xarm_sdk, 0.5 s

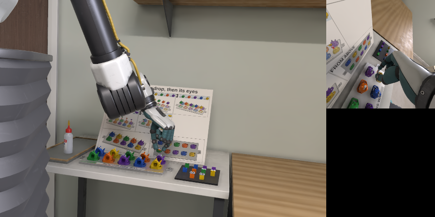R 344 -475 71, 5 7 -100, -43 -90 -9, 5, tips 15 32 125, 16 60 125, 6 44 71, -10 40 63, -21 40 57. Base. Camera -623 -263 336, 97 -21 -13, -21 -98 6
arm.set_servo_cartesian([343.5, -474.7, 71.2, -174.9, -1.0, -25.7])
arm.set_gripper_position(45)
arm.move_thumb(14.7, 31.9, 124.7)
arm.move_index(15.6, 59.9, 125.1)
arm.move_middle(6.4, 44.0, 70.9)
arm.move_ring(-9.9, 40.4, 62.8)
arm.move_little(-21.0, 40.1, 56.5)
base.move(0.0, 0.0, 0.0)

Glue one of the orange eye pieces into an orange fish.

arm.set_servo_cartesian([377.8, -427.2, 58.7, -170.7, -0.4, -25.9])
arm.set_gripper_position(0)
arm.move_thumb(14.9, 34.2, 123.8)
arm.move_index(15.6, 57.6, 124.5)
arm.move_middle(6.3, 43.8, 70.8)
arm.move_ring(-10.0, 40.4, 63.2)
arm.move_little(-21.1, 39.6, 56.8)
base.move(0.0, 0.1, 0.0)
